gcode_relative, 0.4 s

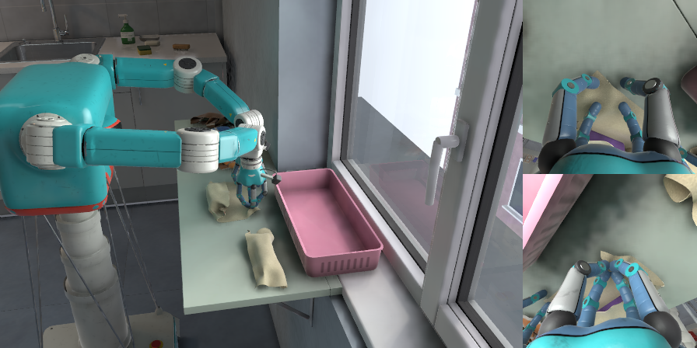R 515 -93 32, 0 0 -100, -100 0 0, 7, tips 0 -9 123, 7 0 123, 0 11 123, -6 0 124. L 530 60 14, -2 0 -100, 99 -11 -2, 43, tips 0 28 123, 28 0 123, 0 -28 123, -28 0 123. Base. Camera 335 -1285 768, 15 87 -47, 98 -18 -1

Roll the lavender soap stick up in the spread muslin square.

T1 G91 G1 X0.0 Y0.0 Z0.0 A0.0 B0.0 C0.0 S0.0
T2 G91 G1 X0.0 Y-0.2 Z-3.5 A0.0 B0.0 C0.0 S41.5
T2 M100 (thumb) 0.0 -2.5 -0.1
T2 M100 (index) -2.0 0.0 0.8
T2 M100 (middle) 0.0 2.4 0.0
T2 M100 (ring) 2.5 0.0 0.4
